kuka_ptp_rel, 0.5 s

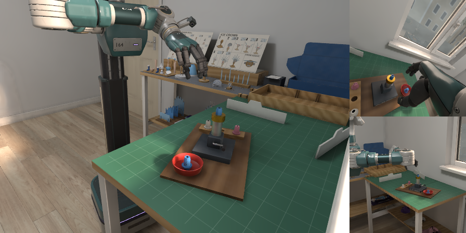R joints 92 24 -92 116 38 -88 104, 547 65 1049, 29 15 -95, 95 -12 27, 70, tips 15 4 124, 24 89 125, 6 89 125, -10 40 66, -22 39 59. Torso joints 700. Camera 1063 -342 1179, -77 51 -39, 54 84 4

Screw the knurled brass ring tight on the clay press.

PTP_REL {A1 -0.06, A2 -0.14, A3 -0.01, A4 -0.39, A5 -0.05, A6 0.20, A7 -0.14}
GRIP(70.2)
